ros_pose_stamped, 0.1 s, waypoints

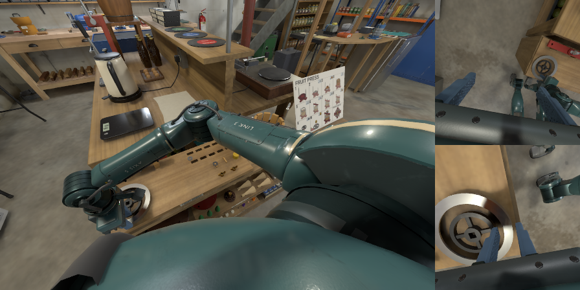R 381 103 54, 0 0 -100, -99 12 0, 30. L 482 332 408, 0 0 -100, 0 -100 0, 110. Base. Head -35 46. Camera 95 -46 552, 56 -40 -72, -58 -82 0
right_pose: {position: {x: 0.3807, y: 0.1032, z: 0.0545}, orientation: {x: 0.665, y: -0.747, z: -0.001, w: 0.001}}
right_gripper: {position: 0.0297}
left_pose: {position: {x: 0.4823, y: 0.3322, z: 0.4084}, orientation: {x: 1.000, y: 0.001, z: 0.000, w: 0.000}}
left_gripper: {position: 0.1100}
base: {forward: 0.0000, left: 0.0000, turn_left: 0.000}
head: {pan: -0.614, tilt: 0.808}

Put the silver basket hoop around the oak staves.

right_pose: {position: {x: 0.3807, y: 0.1032, z: 0.0445}, orientation: {x: 0.665, y: -0.747, z: -0.001, w: 0.000}}
left_pose: {position: {x: 0.4823, y: 0.3325, z: 0.4077}, orientation: {x: 1.000, y: 0.001, z: 0.000, w: 0.000}}
base: {forward: 0.0002, left: 0.0003, turn_left: 0.000}
head: {pan: -0.604, tilt: 0.807}
